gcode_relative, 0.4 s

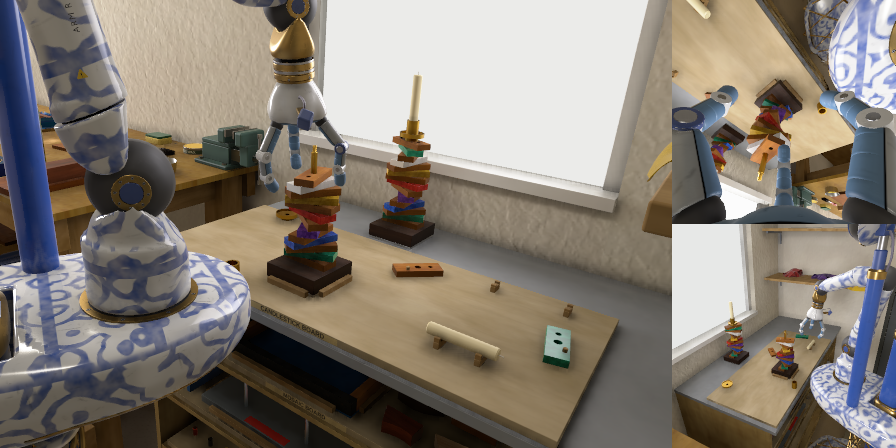R 318 15 270, 14 8 -99, -67 74 -4, 98, tips 0 -64 147, 46 27 147, -46 27 147. Base. Camera -50 -721 499, 48 80 -36, 87 -49 5

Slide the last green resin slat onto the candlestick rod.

G91 G1 X68.1 Y-65.6 Z-43.7 A0.1 B0.1 C-0.8 S93.7
M100 (thumb) 0.0 5.7 0.0
